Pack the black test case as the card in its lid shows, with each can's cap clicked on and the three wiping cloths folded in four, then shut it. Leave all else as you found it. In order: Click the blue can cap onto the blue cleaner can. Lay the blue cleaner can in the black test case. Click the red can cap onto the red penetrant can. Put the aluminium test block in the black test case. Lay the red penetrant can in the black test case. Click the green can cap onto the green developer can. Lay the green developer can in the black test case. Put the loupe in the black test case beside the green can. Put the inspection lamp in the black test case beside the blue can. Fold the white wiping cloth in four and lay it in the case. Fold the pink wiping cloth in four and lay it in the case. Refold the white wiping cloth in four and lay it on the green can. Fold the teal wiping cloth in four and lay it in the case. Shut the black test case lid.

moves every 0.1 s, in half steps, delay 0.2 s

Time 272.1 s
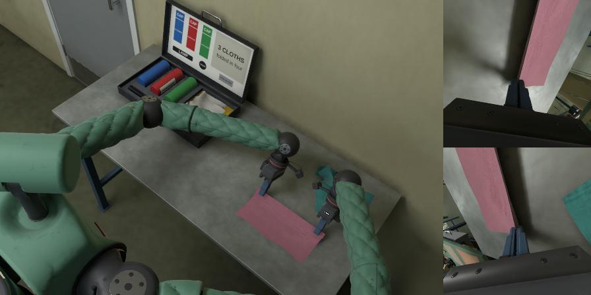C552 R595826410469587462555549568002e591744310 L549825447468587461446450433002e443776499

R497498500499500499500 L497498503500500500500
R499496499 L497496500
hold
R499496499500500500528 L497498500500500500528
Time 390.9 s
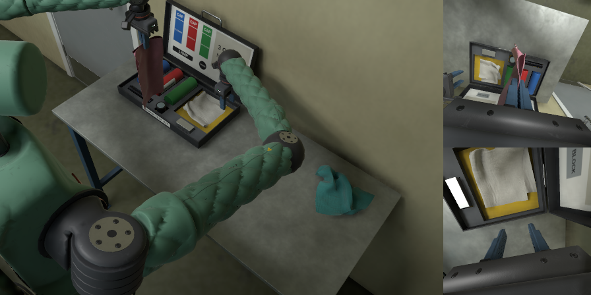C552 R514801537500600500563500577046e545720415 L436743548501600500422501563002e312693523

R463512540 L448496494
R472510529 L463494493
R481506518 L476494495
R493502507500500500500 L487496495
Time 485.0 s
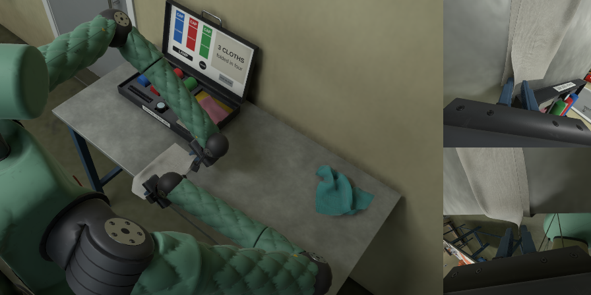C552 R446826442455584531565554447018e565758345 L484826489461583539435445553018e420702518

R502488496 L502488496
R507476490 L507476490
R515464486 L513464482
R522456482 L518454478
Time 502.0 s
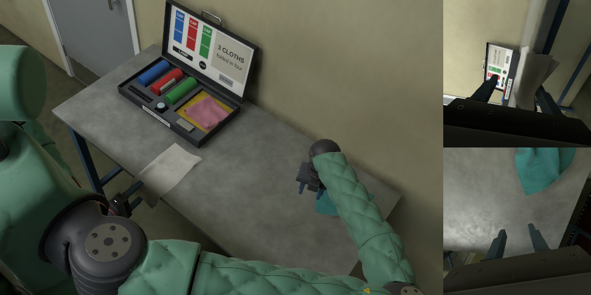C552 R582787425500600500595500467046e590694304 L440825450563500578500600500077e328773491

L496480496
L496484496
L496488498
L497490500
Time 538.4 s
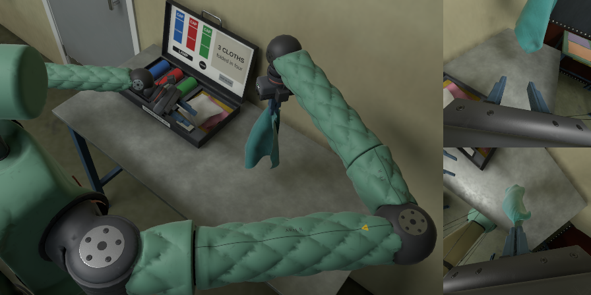C552 R544721453500600500594500534002e591675336 L485774489581548466462499407044e314747506

R466502505500466500500 L512496464495512486500
R469500505500468500500 L511496468496510487500
R472500505500472500500 L511496473498508489500
R479500504500478500500 L508498476497506491500
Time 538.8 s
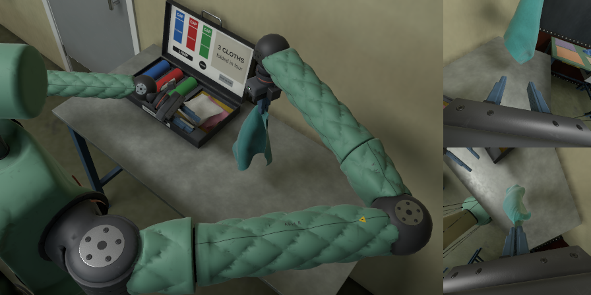C552 R537722455501600500583500556002e590675341 L488774482582539458455499411044e317753503

R487498501500486500500 L505498482497506494500
R493496498501492501500
L502496496
hold
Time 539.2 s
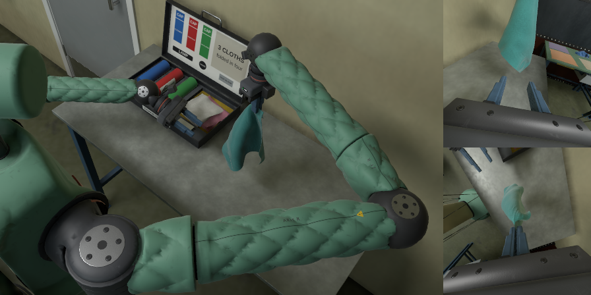C552 R534723456500600500576500565002e590676343 L490774478582534454451500413044e318756501

hold
hold
hold
R499498496 L500498497
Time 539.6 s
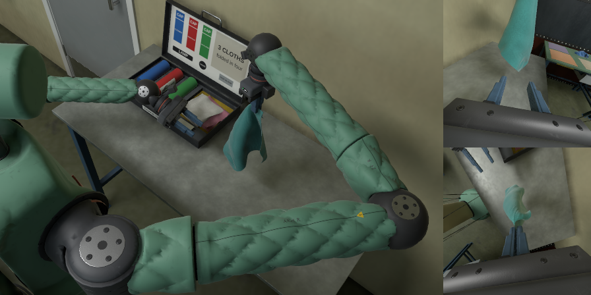C552 R534723456500600500575500566002e590676343 L490774478582534454451500413044e318756501

L502498496e511502503
Le511502503
R500498497
hold
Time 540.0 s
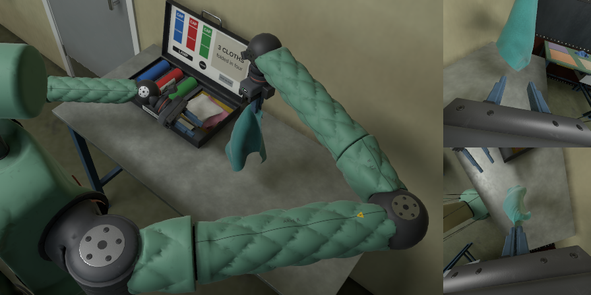C552 R534723456500600500575500566002e590676343 L490774478582534454451500413044e318756502

hold
hold
hold
hold
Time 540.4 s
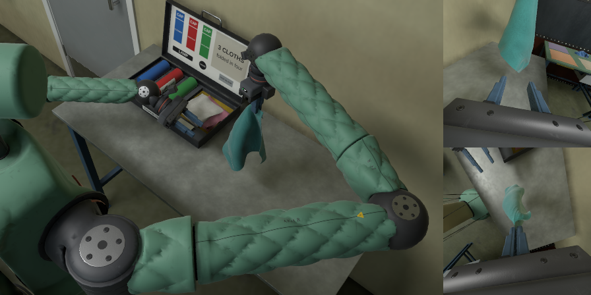C552 R534723456500600500575500566002e590676343 L490774478582534454451500413044e318756502

hold
hold
hold
hold
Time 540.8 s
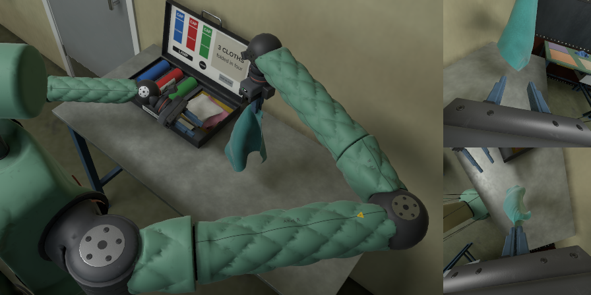C552 R534723456500600500575500566002e590676343 L490774478582534454451500413044e318756502

hold
hold
hold
hold
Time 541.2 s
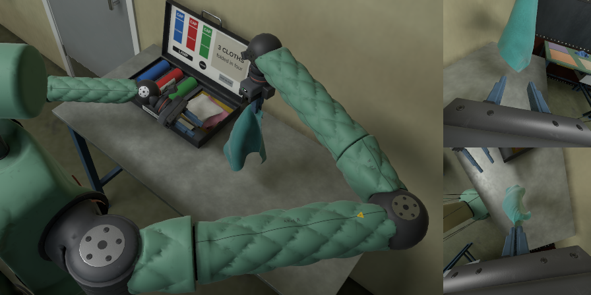C552 R534723456500600500575500566002e590676343 L490774478582534454451500413044e318756502

hold
hold
hold
hold
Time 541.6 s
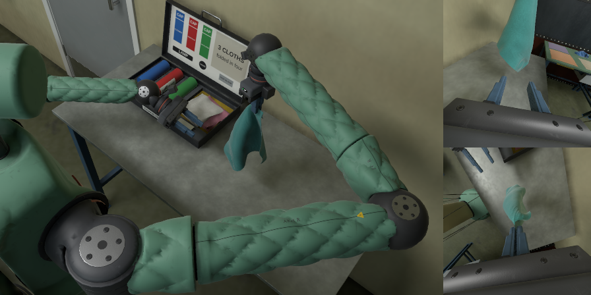C552 R534723456500600500575500566002e590676343 L490774478582534454451500413044e318756502

hold
hold
hold
hold
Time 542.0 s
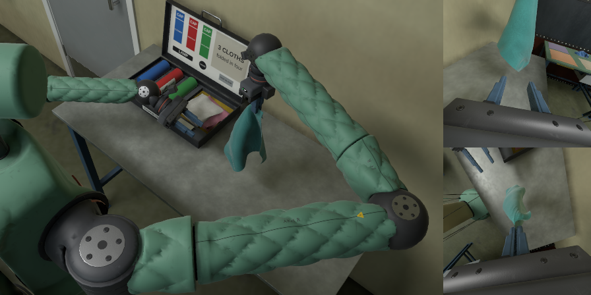C552 R534723456500600500575500566002e590676343 L490774478582534454451500413044e318756502

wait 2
R500496497500496500500
R500496497500490500500
R500496497500482500500
R499498499501476499500e498502510
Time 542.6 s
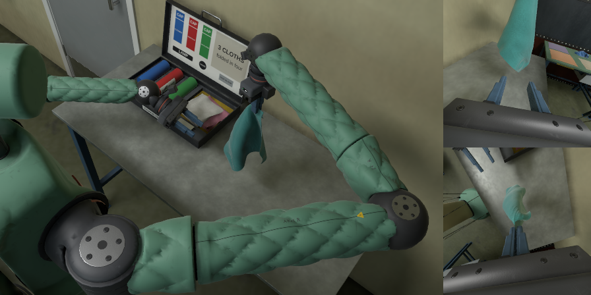C552 R534723456500600500573500568002e590676343 L490774478582534454451500413044e318756502

R499498499501470499500
R500496497500466500500
R500496497499466499500
R500496497500466500500
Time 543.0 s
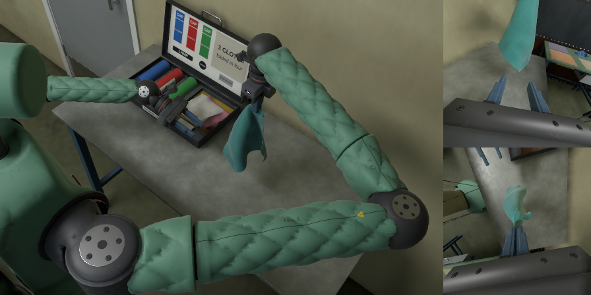C552 R534723456500600500558499582002e590676343 L490774478582534454451500413044e318756502

R499496499500464500500
R500496497500464500500e497498511
R500496497500464500500
R500496497500466500500
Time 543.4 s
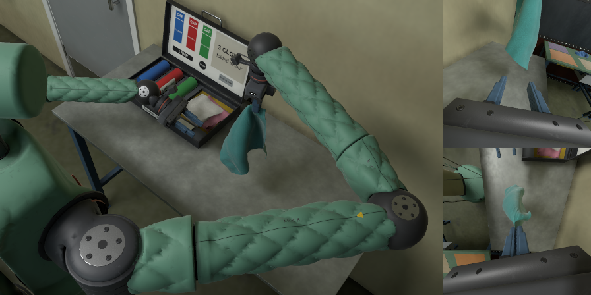C552 R534722456500600500534500594002e590676343 L490774478582534454451500413044e318756502

R499496499500466500500
R499496499500466500500
R501496499500466500500
R501496499500464500500
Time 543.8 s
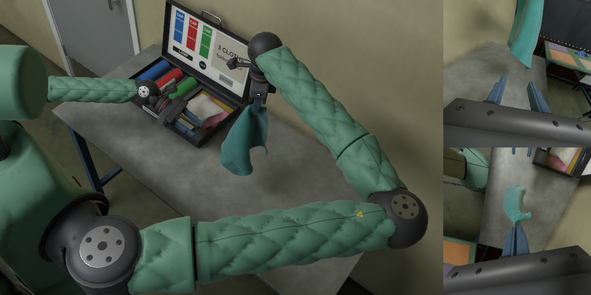C552 R534722456500600500510500600002e590676343 L490774478582534454451500413044e318756502

R500496497501464499500
R500496497501466499500
R500496497500466500500e498500510
R500496497500466500500
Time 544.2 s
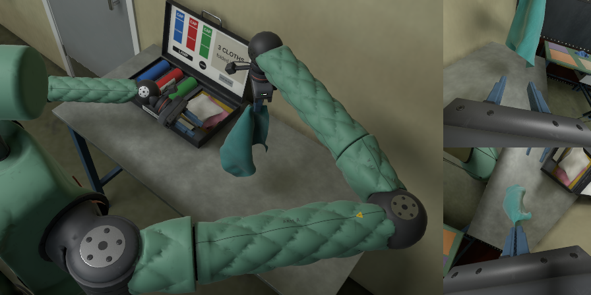C552 R534722457501600500484500599002e590677343 L490774478582534454451500413044e318756502

R500496497500466500500
R499498496500464500500 L499498496
R499498499500464500500
R499498499500466500500
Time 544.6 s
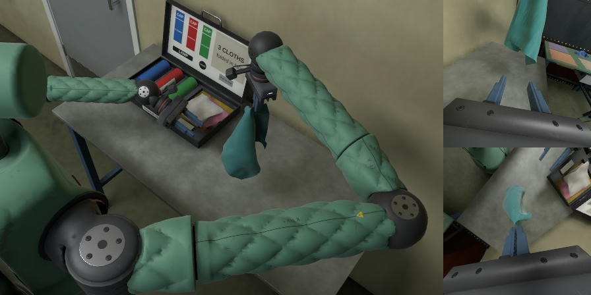C552 R535722457501600500459500591002e590677343 L490774478582534454451500413044e318756502

R500498497500466500500
R499496496500466500500e498498507
R499496496500466500500
R499496496500464500500
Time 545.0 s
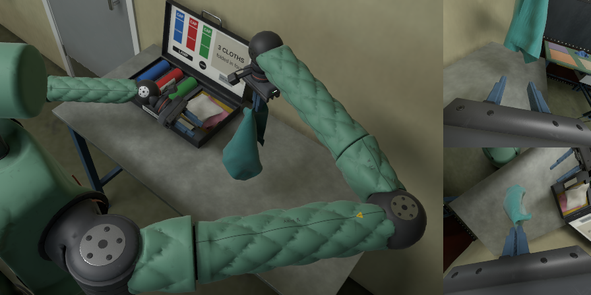C552 R535722457500600500437500578002e590677343 L490774478582534454451500413044e318756502

R499496499500464500500
R499498499500466500500
R500498497500466500500
R500498497500464500500
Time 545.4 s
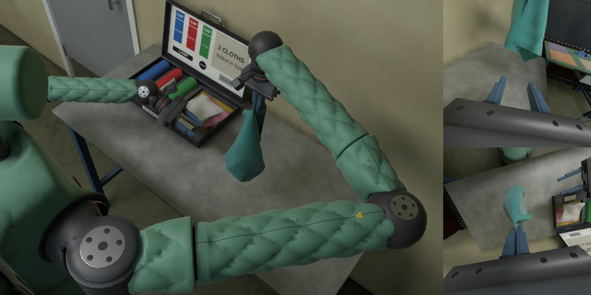C552 R534722457500600500419500559002e590677344 L490774478582534454451500413044e318756502

R499498496500466500500
R499498496500466500500
R499496496500466500500e500500506
R499496499500466500500
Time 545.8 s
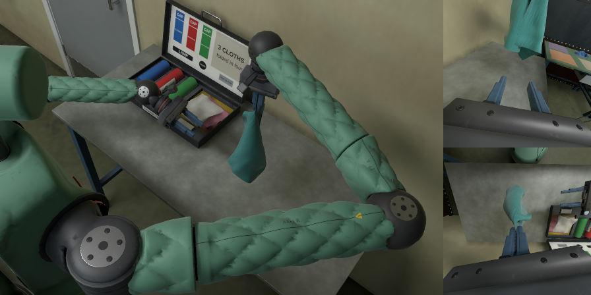C552 R535722457500600500407501537002e590678344 L490774478582534454451500413044e318756502

R499496499500468500500
R499500496500472500500
R500496497500480500500
R500496497500486500500
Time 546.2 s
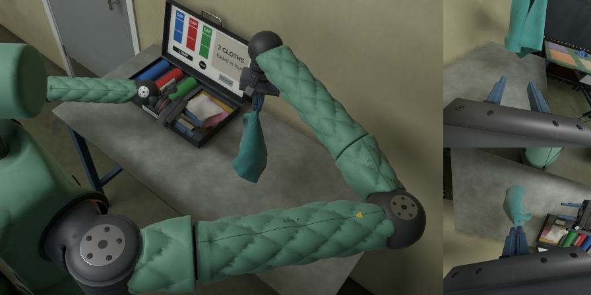C552 R534722457501600499401501514002e590678344 L490774478582534454451500413044e318756502

hold
hold
hold
hold
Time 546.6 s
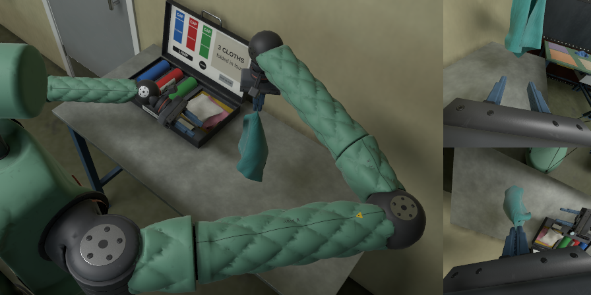C552 R535722457501600499400501508002e590678344 L490774478582534454451500413044e318756502

hold
hold
hold
hold
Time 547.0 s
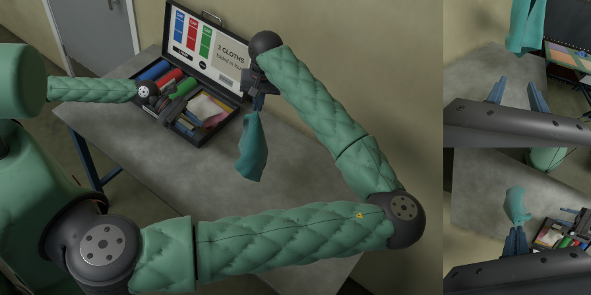C552 R535722457501600499400501508002e590678344 L490774478582534454451500413044e318756502

hold
hold
hold
hold
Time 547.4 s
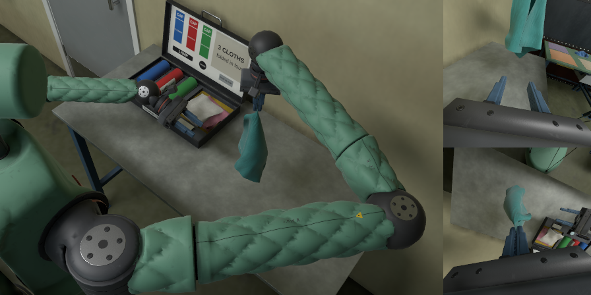C552 R535722457501600499400501508002e590678344 L490774478582534454451500413044e318756502

hold
hold
hold
hold
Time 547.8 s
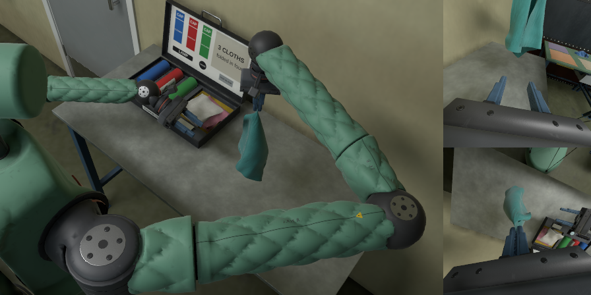C552 R535722457501600499400501508002e590678344 L490774478582534454451500413044e318756502

hold
hold
hold
hold
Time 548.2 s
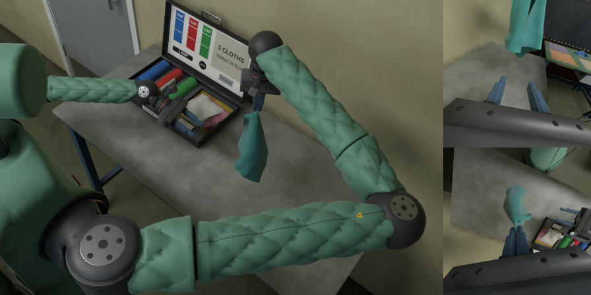C552 R535722457501600499400501508002e590678344 L490774478582534454451500413044e318756502

hold
hold
hold
hold
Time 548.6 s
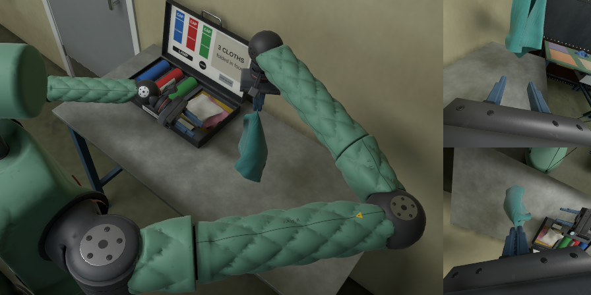C552 R535722457501600499400501508002e590678344 L490774478582534454451500413044e318756502

hold
hold
hold
hold
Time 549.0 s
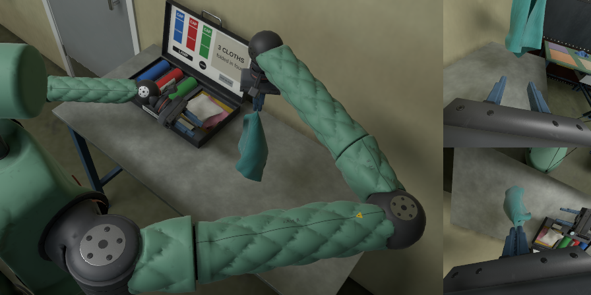C552 R535722457501600499400501508002e590678344 L490774478582534454451500413044e318756502

hold
hold
hold
hold
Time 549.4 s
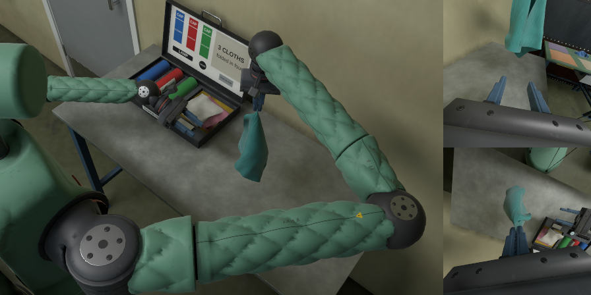C552 R535722457501600499400501508002e590678344 L490774478582534454451500413044e318756502

hold
hold
hold
hold
hold
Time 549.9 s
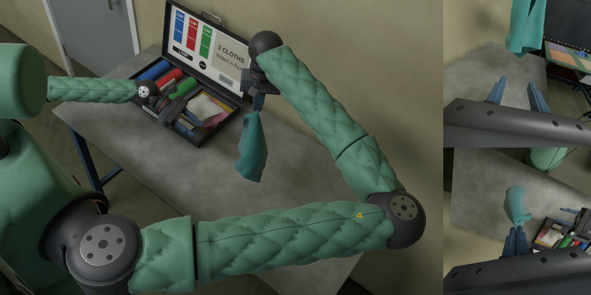C552 R535722457501600499400501508002e590678344 L490774478582534454451500413044e318756502

hold
hold
R499498499501506499500
R499498499501514499500
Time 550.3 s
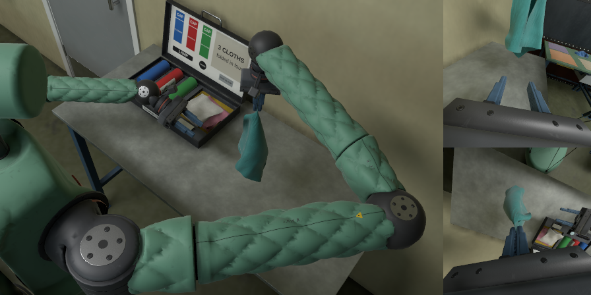C552 R535722457501600499400501508002e590678344 L490774478582534454451500413044e318756502

R499498496500520500500
R499498496501522501500
R500496497501524501500
R500496497500528500500e498500510
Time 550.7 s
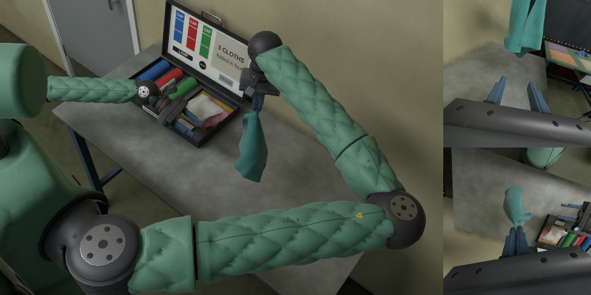C552 R534722457501600500402501521002e590678344 L490774478582534454451500413044e318756502

R500496497500536500500
R499498499500540500500
R499500496500546500500
R500496497500552500500e497498511
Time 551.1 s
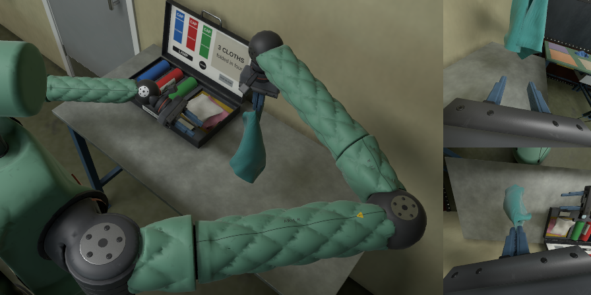C552 R534722457500600500410500544002e590678344 L490774478582534454451500413044e318755501

R500496497500560500500
R499496499500566500500
R497498497500572500500e498498510
R499500496500576500500
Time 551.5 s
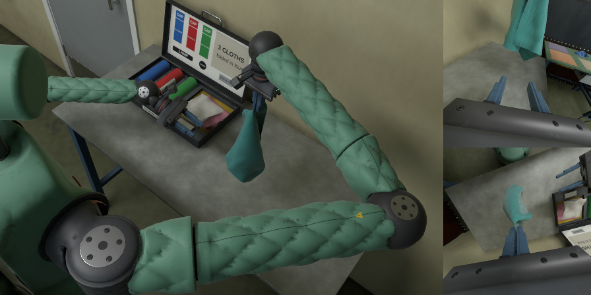C552 R535722457500600500437500578002e590677344 L490774478582534454451500413044e318756502

R499498496500582500500
R499496496500588500500
R500496497500592500500e500500506
R500498497500594500500
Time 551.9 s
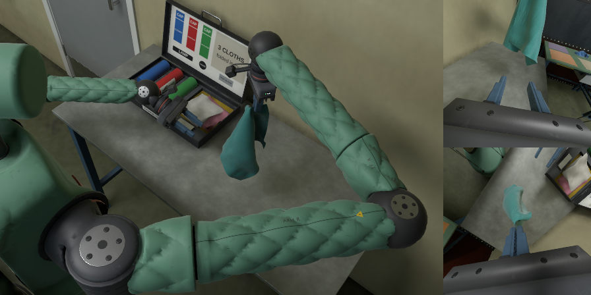C552 R534722457500600500491500600002e590677344 L490774478582534454451500413044e318756502

R500498497500596500500e498494507
R497496497501598499500
R499494499501598499500
R499496499500596500500
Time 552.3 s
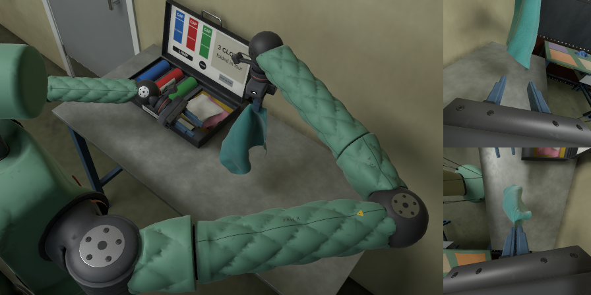C552 R535722457501600500557500582002e590675343 L490774478582534454451500413044e318756502

R500500497501594501500e500502506
R499498496501590501500
R499498496500586500500
R499500496500582500500e497496511
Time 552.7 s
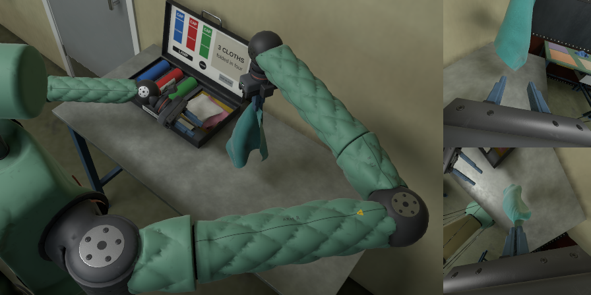C552 R534722457500600500596500528002e590674343 L490774478582534454451500413044e318755502

R500496497500574500500
R500494497500570500500
R500496497500564500500
R499498499500556500500
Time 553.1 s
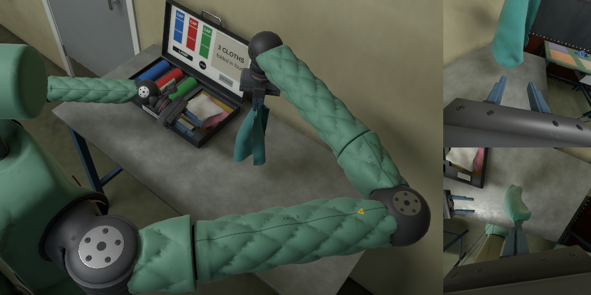C552 R534722457500600499596499473002e590673343 L490774478582534454451500413044e318756502

R500498497501548499500
R499496496501544499500e498496507
R499496496501538501500
R499496499501532501500
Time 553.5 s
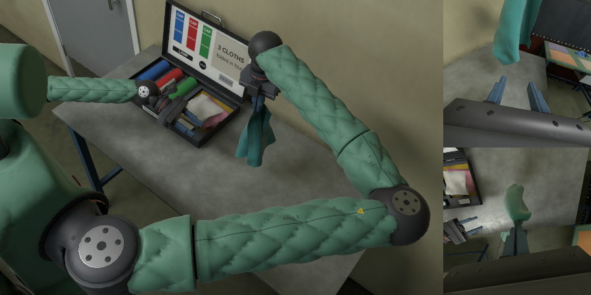C552 R535722457501600500579499439002e590673343 L490774478582534454451500413044e318756502

R500498497500528500500
R500498497500524500500
R500498497500520500500
R497498497500516500500
